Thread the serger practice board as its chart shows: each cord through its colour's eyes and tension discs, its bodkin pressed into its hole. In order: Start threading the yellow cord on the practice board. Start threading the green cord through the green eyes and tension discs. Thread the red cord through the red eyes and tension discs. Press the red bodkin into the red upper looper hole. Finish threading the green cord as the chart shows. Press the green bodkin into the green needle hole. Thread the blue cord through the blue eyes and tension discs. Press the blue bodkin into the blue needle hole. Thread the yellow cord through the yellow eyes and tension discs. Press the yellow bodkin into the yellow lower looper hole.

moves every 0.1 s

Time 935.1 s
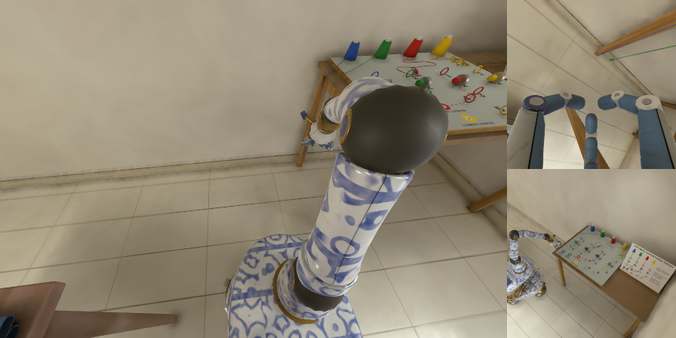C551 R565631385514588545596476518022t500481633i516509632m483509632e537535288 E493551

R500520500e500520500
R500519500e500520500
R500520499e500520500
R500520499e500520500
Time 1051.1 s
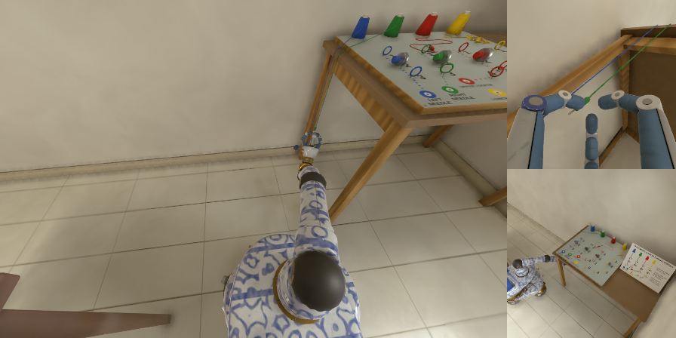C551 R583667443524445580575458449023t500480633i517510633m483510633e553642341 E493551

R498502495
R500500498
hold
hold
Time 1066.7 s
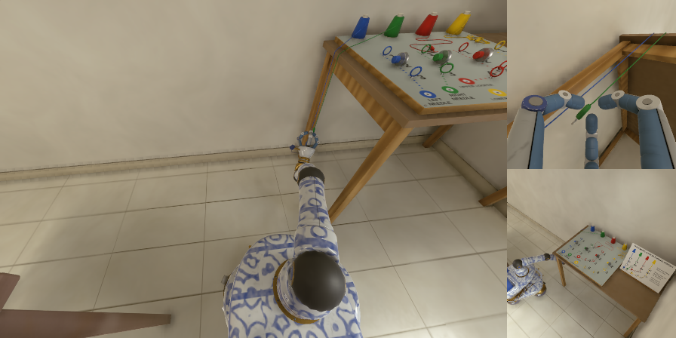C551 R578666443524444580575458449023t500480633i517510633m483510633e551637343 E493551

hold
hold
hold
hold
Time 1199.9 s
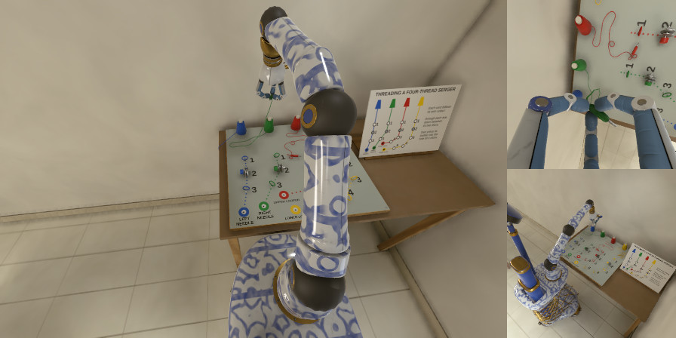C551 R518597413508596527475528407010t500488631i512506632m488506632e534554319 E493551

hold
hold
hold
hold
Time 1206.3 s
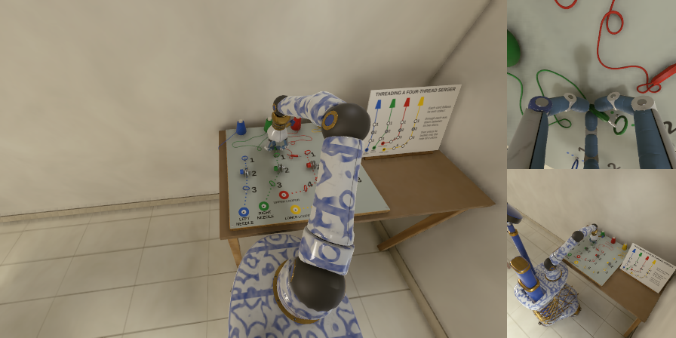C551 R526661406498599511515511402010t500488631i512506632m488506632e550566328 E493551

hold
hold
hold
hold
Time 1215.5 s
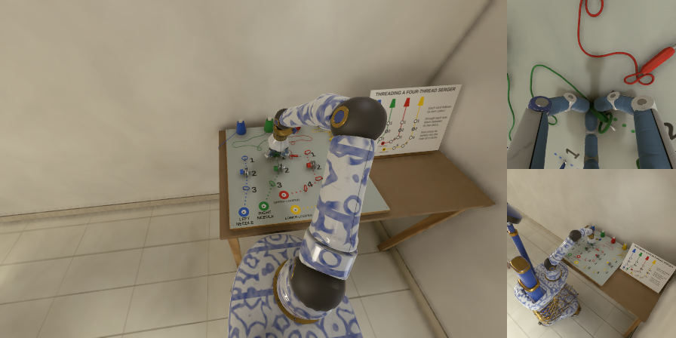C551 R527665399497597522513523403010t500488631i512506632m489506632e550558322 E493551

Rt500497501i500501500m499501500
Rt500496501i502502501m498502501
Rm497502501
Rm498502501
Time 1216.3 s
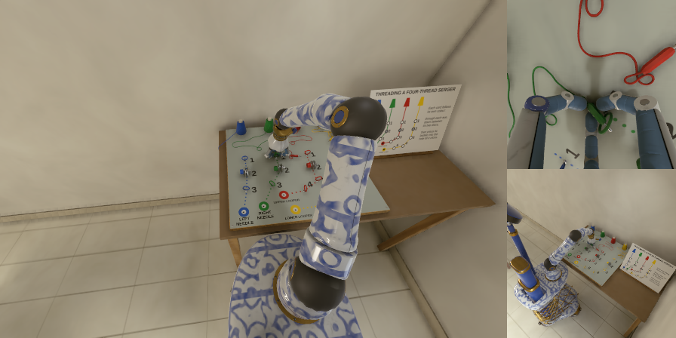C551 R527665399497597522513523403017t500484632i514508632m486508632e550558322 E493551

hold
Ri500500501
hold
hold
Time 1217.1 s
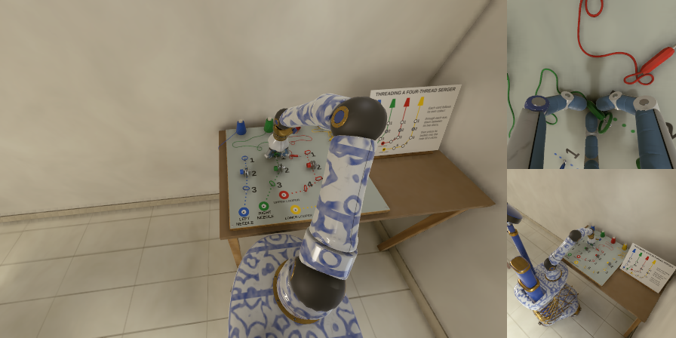C551 R527665399497597522513522403017t500484632i514508633m486508633e550558322 E493551

Rt500501499i498499499m502499499
Rt500502499i498498498m503499498
Rt500502499i498499498m502499498
Ri498499499m502499499
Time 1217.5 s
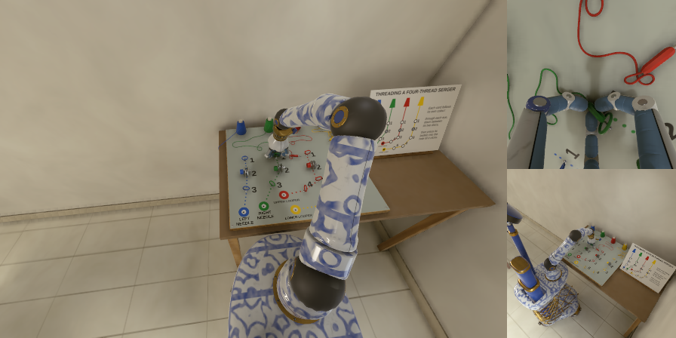C551 R527665399497597522513523403013t500485632i512507632m488507632e550558322 E493551

hold
hold
hold
hold
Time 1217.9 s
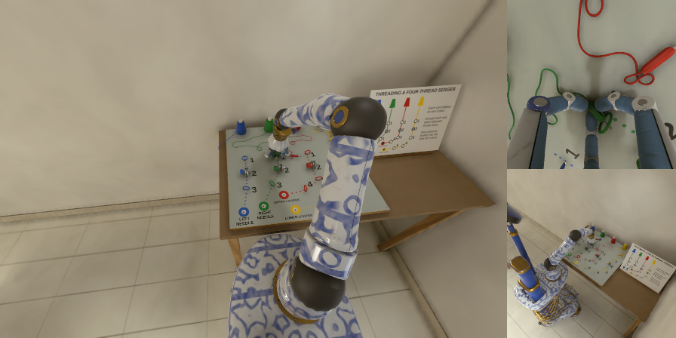C551 R527665399497597522513523403012t500486632i512507632m488507632e550558322 E493551

hold
hold
hold
hold
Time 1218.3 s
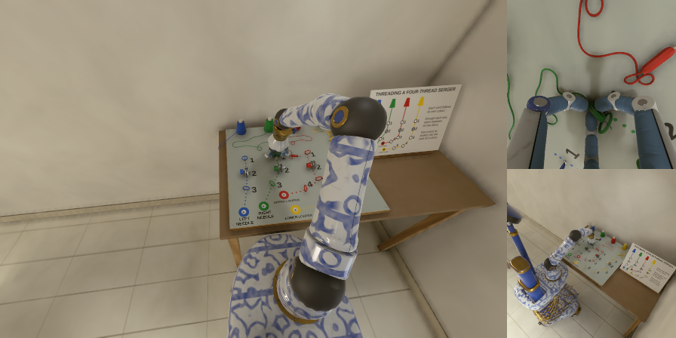C551 R527665399497597522513523404012t500486632i512507632m488507632e550558322 E493551

hold
hold
hold
hold
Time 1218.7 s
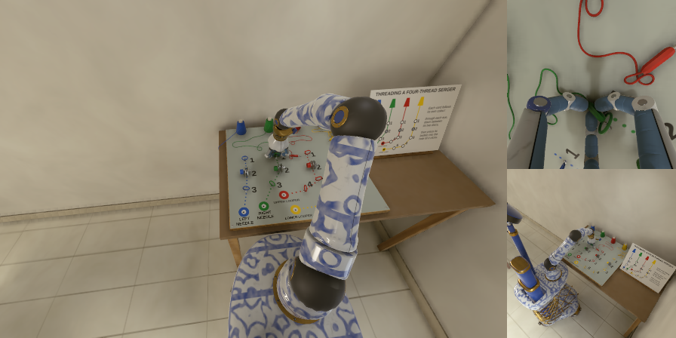C551 R527665399497597522513523404012t500486632i512507632m488507632e550558322 E493551

hold
hold
hold
hold
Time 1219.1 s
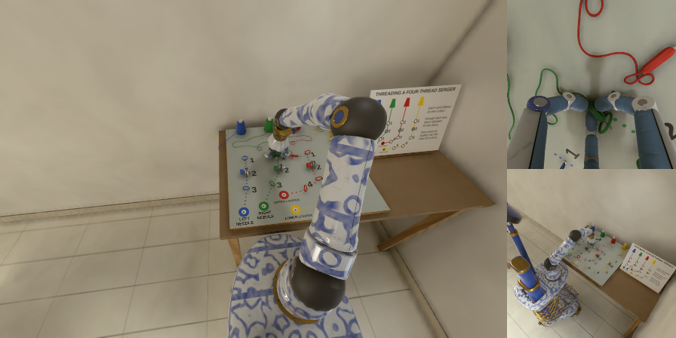C551 R527665399497597522513523404012t500486632i512507632m488507632e550558322 E493551

hold
hold
hold
R500500499
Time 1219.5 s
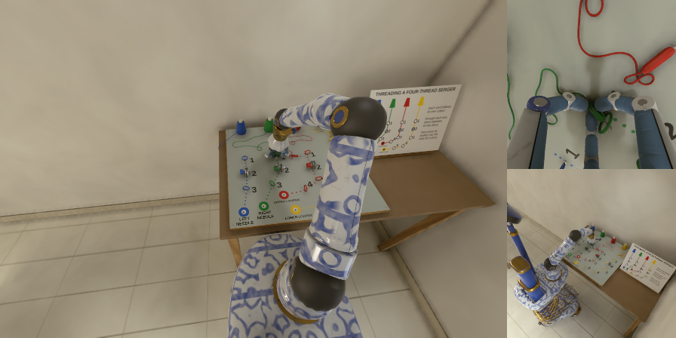C551 R527665399497597522513523404012t500486632i512507632m488507632e550558322 E493551

R501499498
R501499498
R500500498
hold
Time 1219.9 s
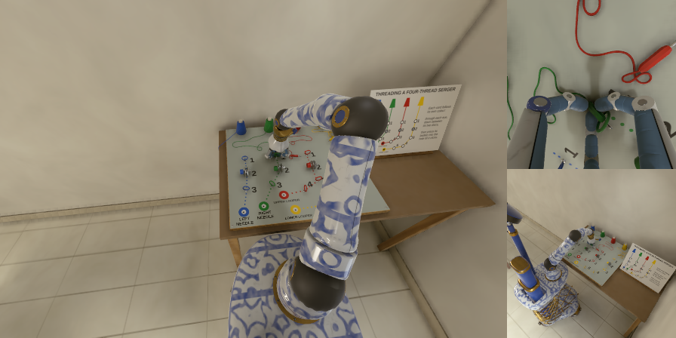C551 R527665399497597522513523404012t500486632i512507632m488507632e551558321 E493551

hold
hold
hold
hold
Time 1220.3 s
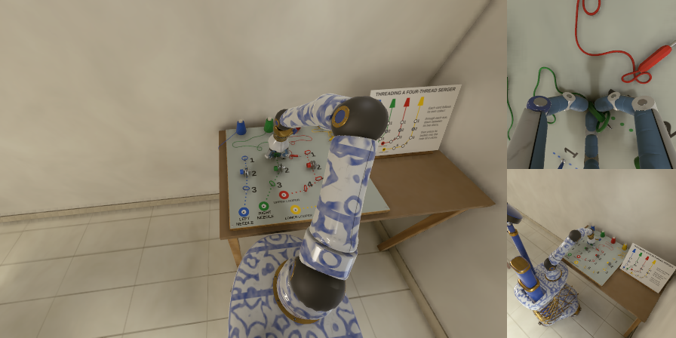C551 R527665399497597522513523404012t500486632i512507632m488507632e550558321 E493551

hold
hold
hold
Ri499500500m501500500
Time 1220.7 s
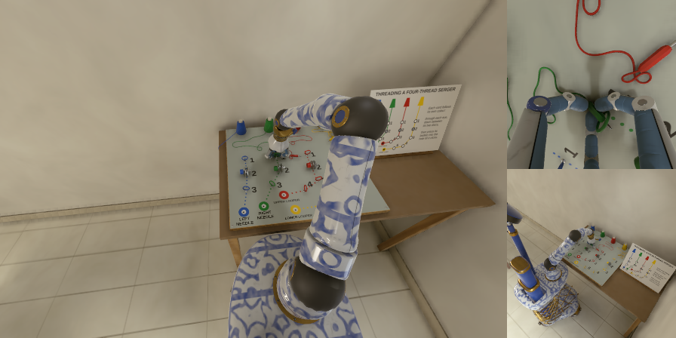C551 R527665399497597522513523403012t500486632i512507632m488507632e550558321 E493551

Rt500500499i499500500m501500500
Rt500499500i501500500m499501500
Ri501501500
Rt500499500
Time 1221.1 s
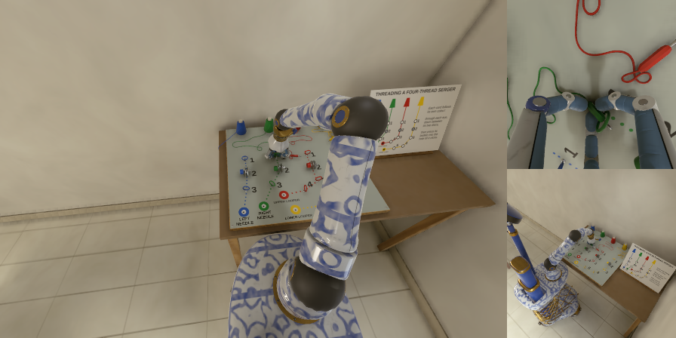C551 R527665399497597522513523403014t500485632i513507632m487507632e550558321 E493551

hold
hold
hold
hold
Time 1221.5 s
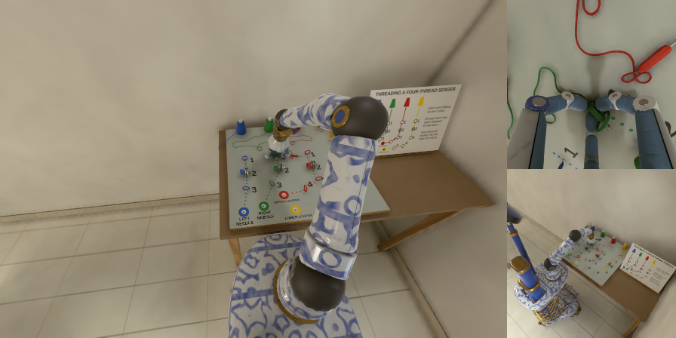C551 R527665399497597522513523403015t500484632i513508632m487508632e550558321 E493551

hold
hold
hold
hold
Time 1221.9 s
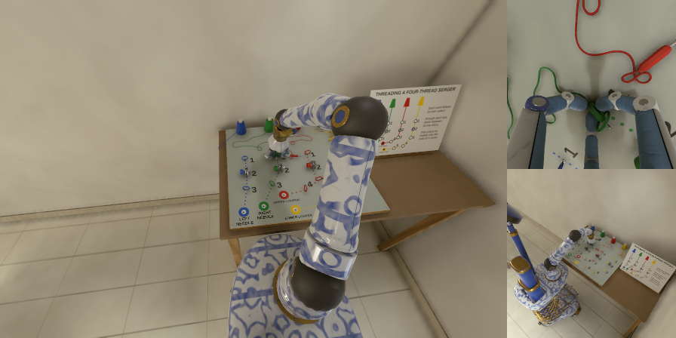C551 R527665399497597522513523403015t500484632i513508632m487508632e550558321 E493551

hold
hold
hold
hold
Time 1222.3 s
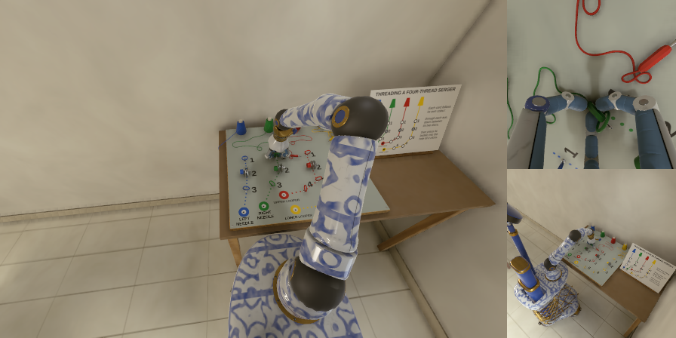C551 R527665399497597522513523403015t500484632i513508632m487508632e550558321 E493551

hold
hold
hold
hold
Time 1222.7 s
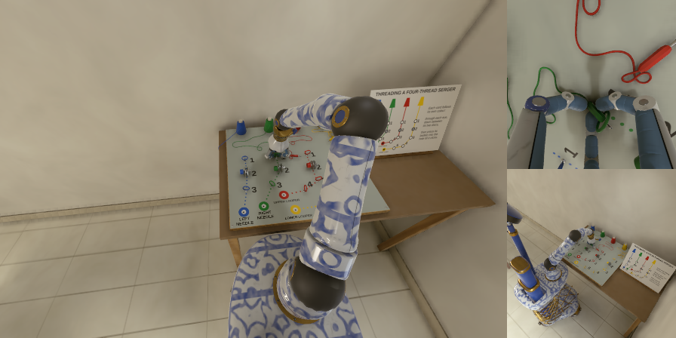C551 R527665399497597522513523403015t500484632i513508632m487508632e550558321 E493551

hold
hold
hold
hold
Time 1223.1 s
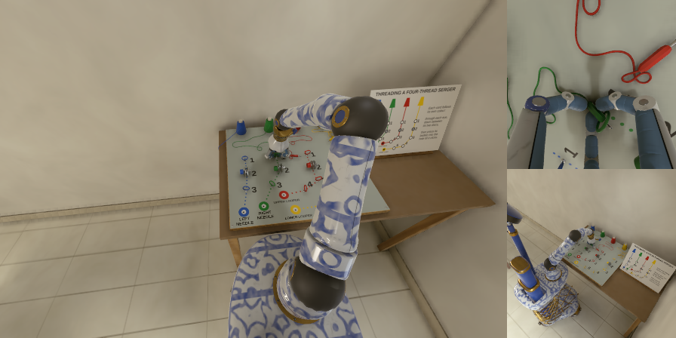C551 R527665399497597522513523403015t500484632i513508632m487508632e550558321 E493551

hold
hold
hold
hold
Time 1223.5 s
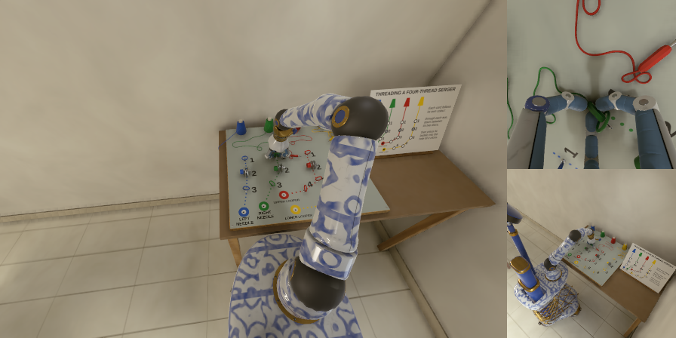C551 R527665399497597522513523403015t500484632i513508632m487508632e550558321 E493551

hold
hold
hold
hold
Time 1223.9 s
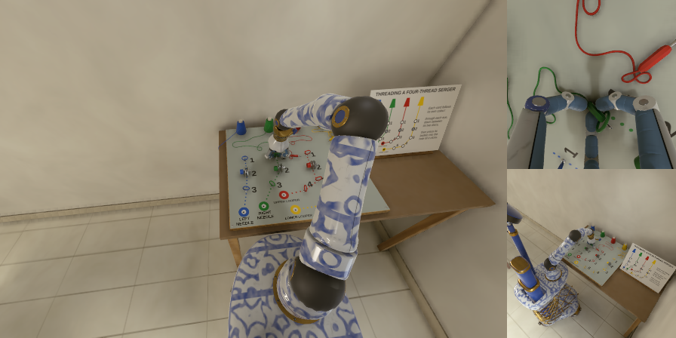C551 R527665399497597522513523403015t500484632i513508632m487508632e550558321 E493551

Rt500498500i502501500m498501500
hold
Rt500498500
hold
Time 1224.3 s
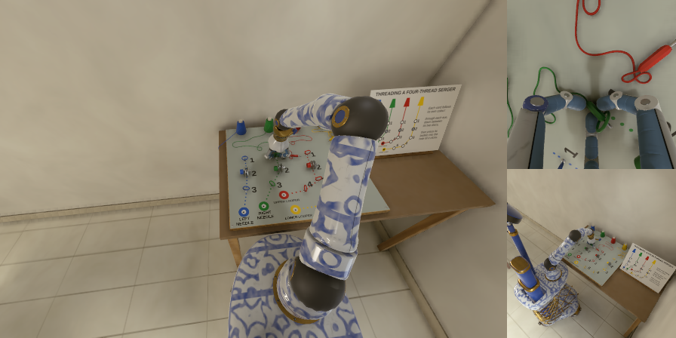C551 R527665399497597522513523403019t500482632i515509632m485509632e551558321 E493551

hold
hold
hold
hold
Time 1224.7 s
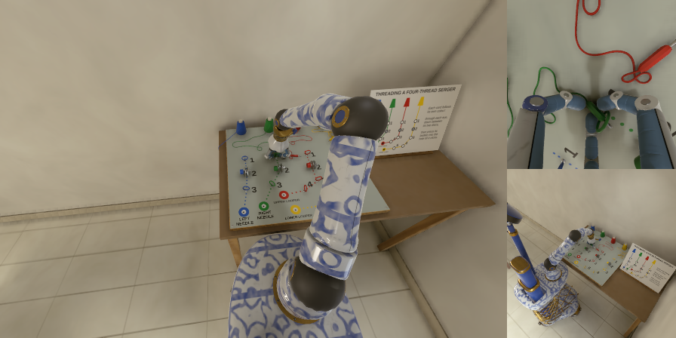C551 R527665399497597522513523403019t500482632i515509632m485509632e551558321 E493551

hold
hold
hold
hold
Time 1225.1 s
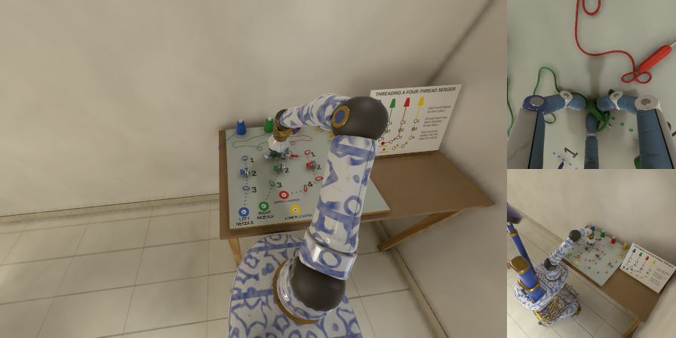C551 R527665399497597522513523403019t500482632i515509632m485509632e550558321 E493551

hold
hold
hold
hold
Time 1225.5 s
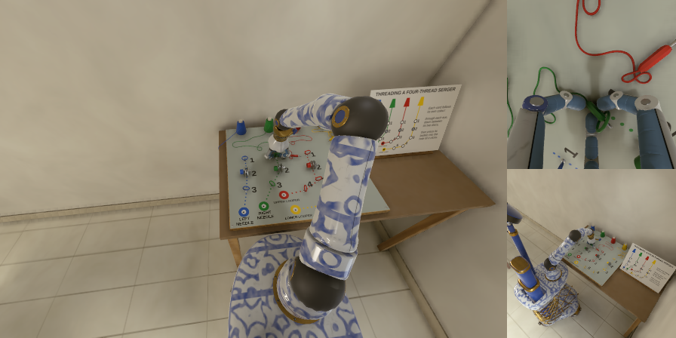C551 R527665399497597522513523403019t500482632i515509632m485509632e550558321 E493551

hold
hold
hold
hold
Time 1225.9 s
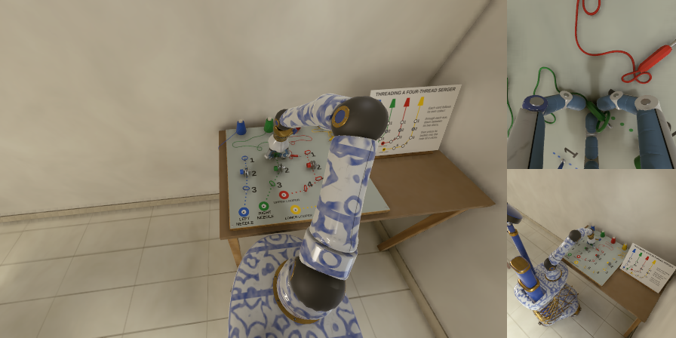C551 R527665399497597522513523403019t500482632i515509632m485509632e550558321 E493551

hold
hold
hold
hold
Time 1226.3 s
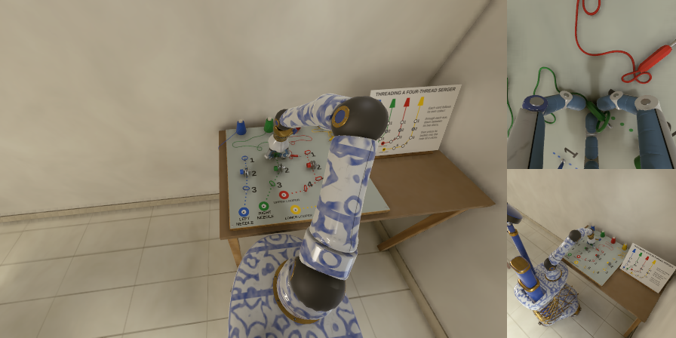C551 R527665399497597522513523403019t500482632i515509632m485509632e550558321 E493551

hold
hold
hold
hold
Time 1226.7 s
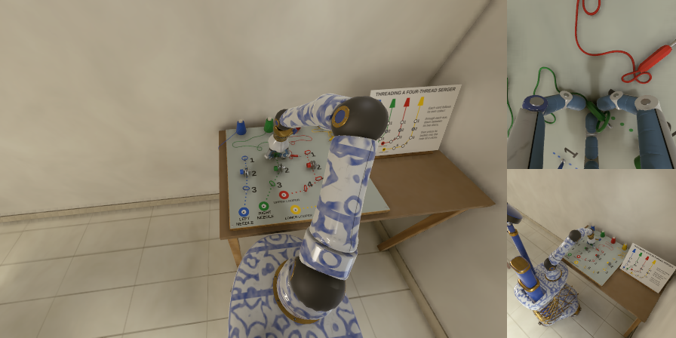C551 R527665399497597522513523403019t500482632i515509632m485509632e550558321 E493551

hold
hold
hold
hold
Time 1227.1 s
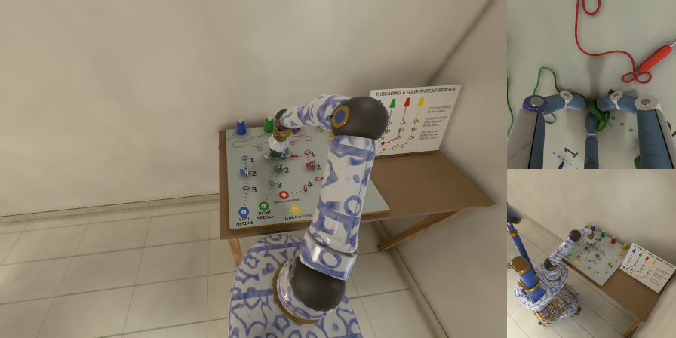C551 R527665399497597522513523403019t500482632i515509632m485509632e550558321 E493551

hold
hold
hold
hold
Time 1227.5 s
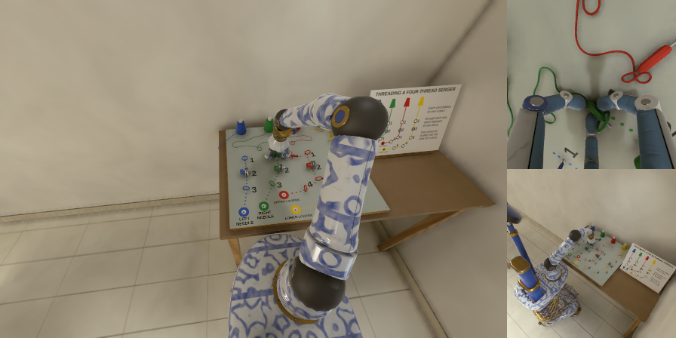C551 R527665399497597522513523403019t500482632i515509632m485509632e550558321 E493551

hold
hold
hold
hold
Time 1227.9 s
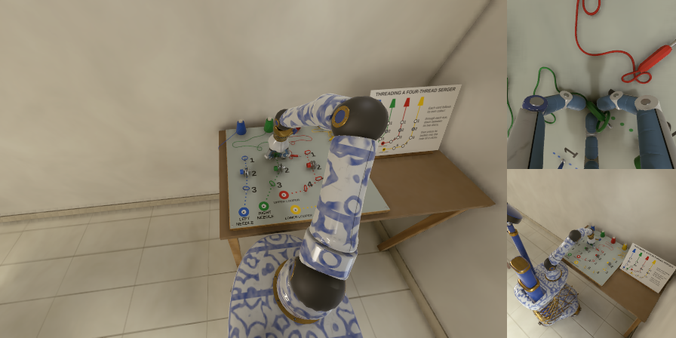C551 R527665399497597522513523403019t500482632i515509632m485509632e550558321 E493551

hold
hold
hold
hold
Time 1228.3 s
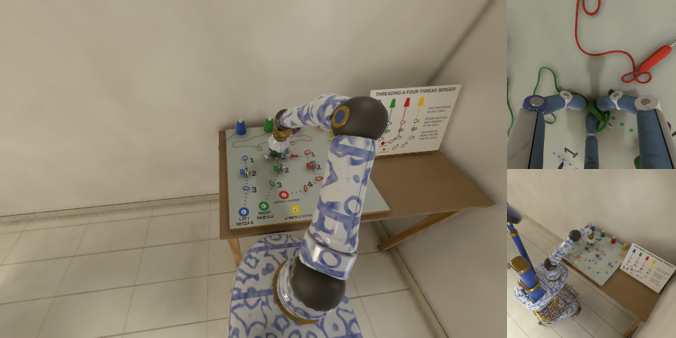C551 R527665399497597522513523403019t500482632i515509632m485509632e550558321 E493551

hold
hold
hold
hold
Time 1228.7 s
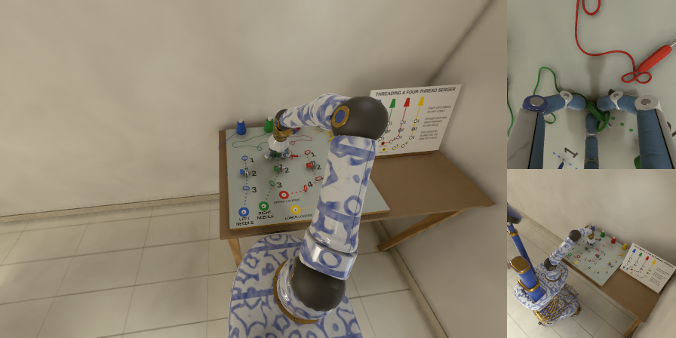C551 R527665399497597522513523403019t500482632i515509632m485509632e550558321 E493551

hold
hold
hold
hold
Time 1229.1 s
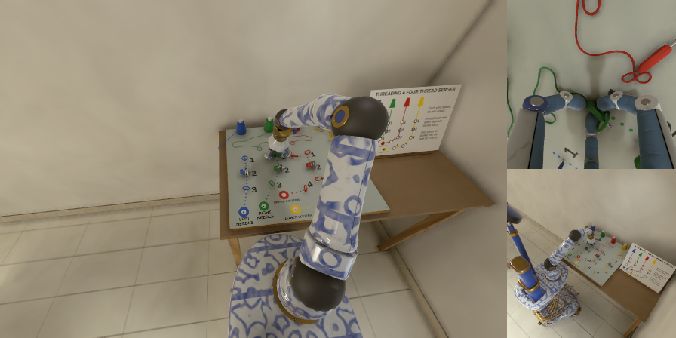C551 R527665399497597522513523403019t500482632i515509632m485509632e550558321 E493551

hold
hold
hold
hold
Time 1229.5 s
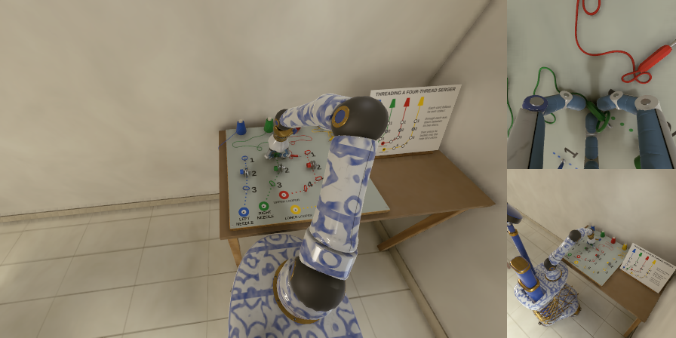C551 R527665399497597522513523403019t500482632i515509632m485509632e550558321 E493551

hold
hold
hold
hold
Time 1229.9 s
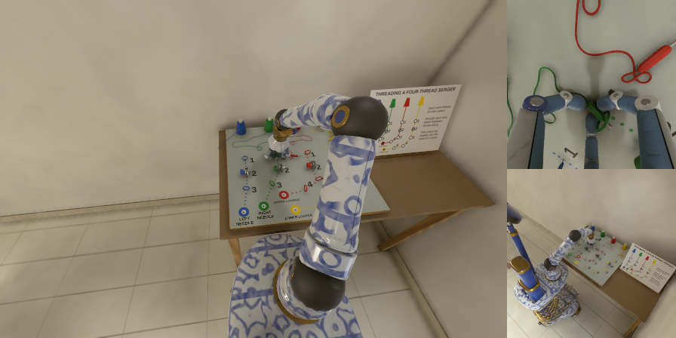C551 R527665399497597522513523403019t500482632i515509632m485509632e550558321 E493551

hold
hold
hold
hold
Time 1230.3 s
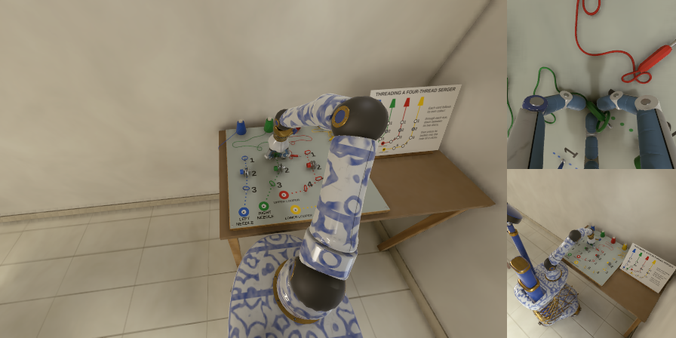C551 R527665399497597522513523403019t500482632i515509632m485509632e550558321 E493551

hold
R500498500
R500497500
R500496500m499500500
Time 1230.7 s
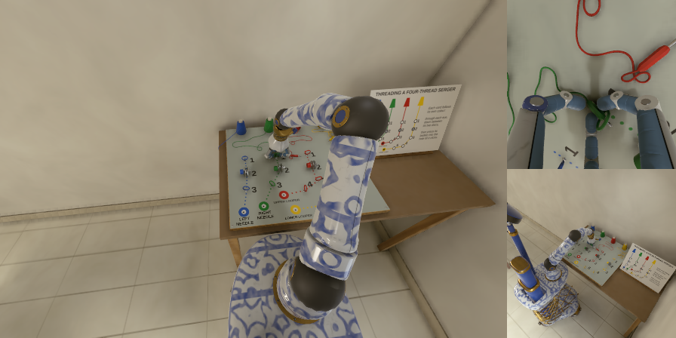C551 R527664399497597522513523403019t500482632i515509632m485509632e550558321 E493551

R500495500
R500492500
R500489500t500499501i501501501m499501501
R500487498
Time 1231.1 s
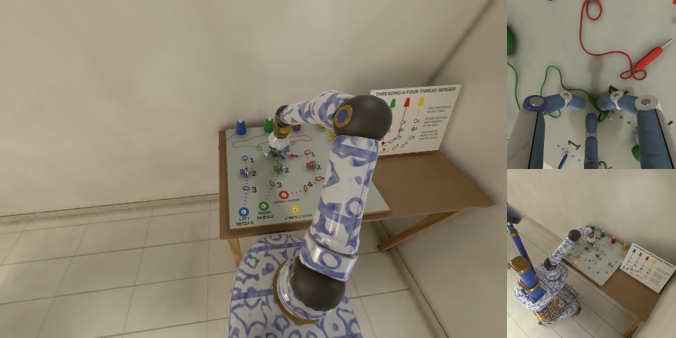C551 R527660398497597523513523404021t500482632i516509632m484509632e551556319 E493551

R499485496499501500500
R498485496497506501500
R498487496496511502500t500503500i498499500m502499500
R498491497495514502500t500502498i497498498m503498498
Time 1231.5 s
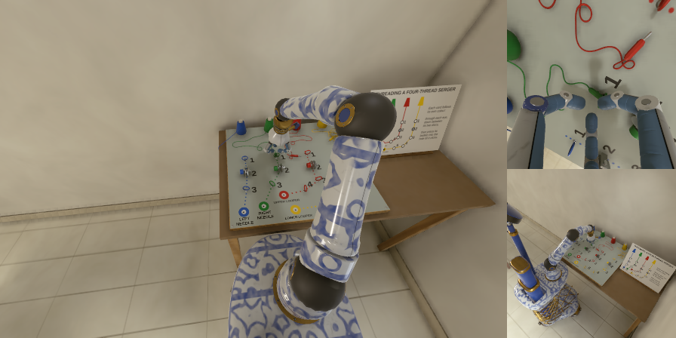C551 R526654396498598519502519402020t500482633i515509633m485509633e550554317 E493551

R499493498493515502500t500502500i498499500m502499500
R499495499493516502500t500502499i498498499m502499499
R499496498494516502500t500501501i500500501m500500501
R499496498494516501500t500501499i498499499m502499499
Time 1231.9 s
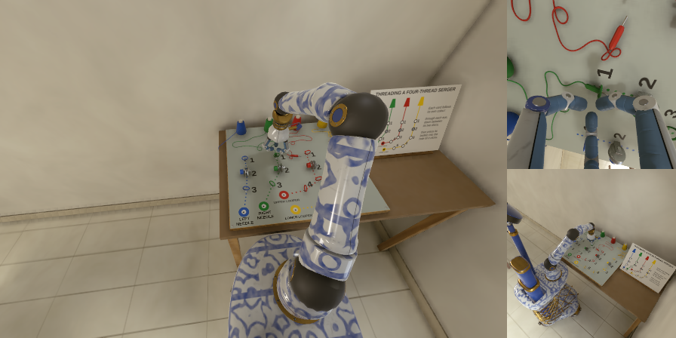C551 R526652395498600510477509403016t500484632i514508632m486508632e548555319 E493551

R500496499493516500500t500500501i501500500m500500501
R500496499493516500500
R499497499494516500500i501500501
R499497499494516500500
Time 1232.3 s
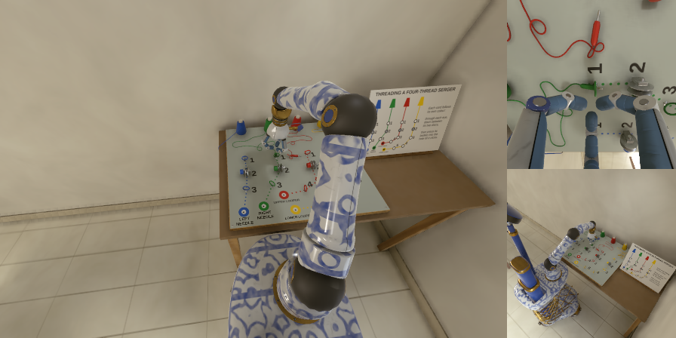C551 R525650395500600501454500411016t500484633i514508633m486508633e545557321 E493551

R499497499494516499500
R500497499494515498500
R499497499494515498500
R499497499494516498500
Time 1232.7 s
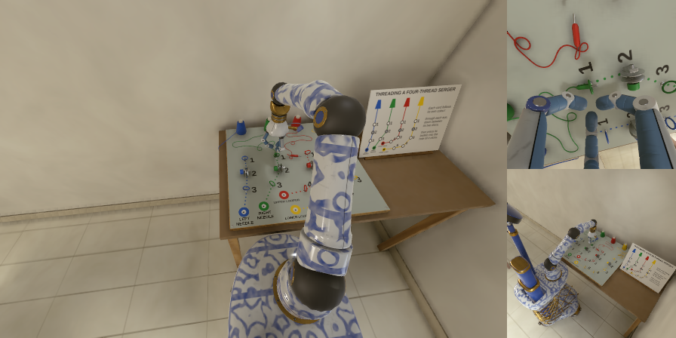C551 R525649394501600492434494425016t500484633i514508633m486508633e542559324 E493551

R500497499494516498500
R500498499494516498500
R499498499494515498500
R499499499496509498500
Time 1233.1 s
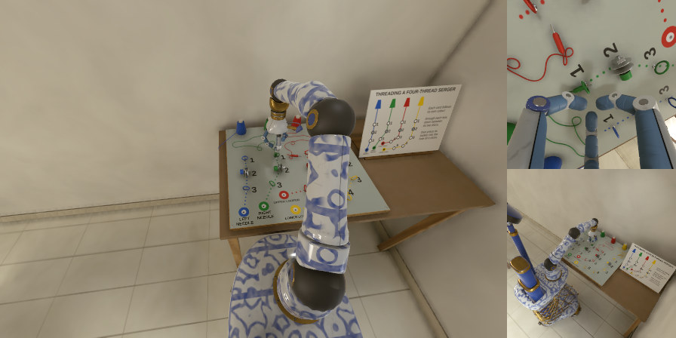C551 R525648393501599483419491443016t500484633i514508633m486508633e540563328 E493551

R500500500
hold
hold
hold
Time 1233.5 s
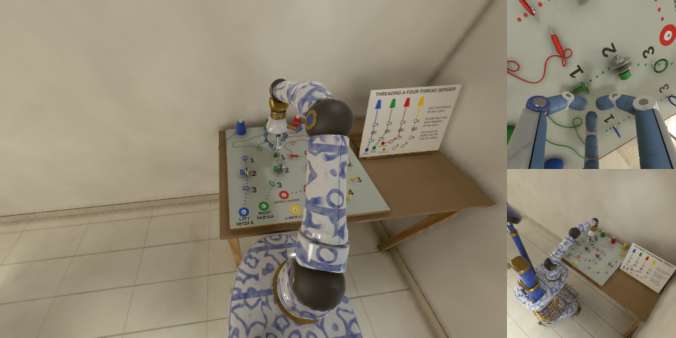C551 R525648393502598482418491443016t500484633i514508633m486508633e540563328 E493551

hold
hold
hold
hold
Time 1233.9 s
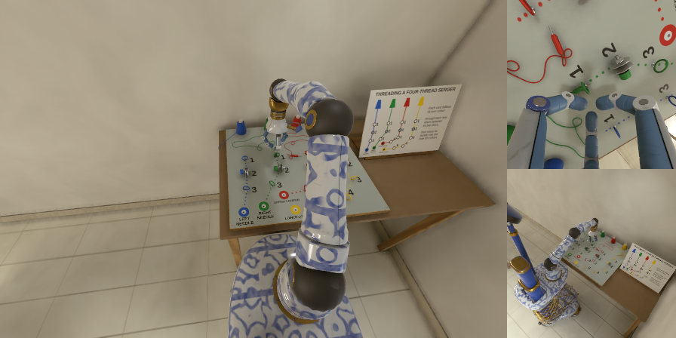C551 R525648393502598482418491443016t500484633i514508633m486508633e540563328 E493551

hold
hold
hold
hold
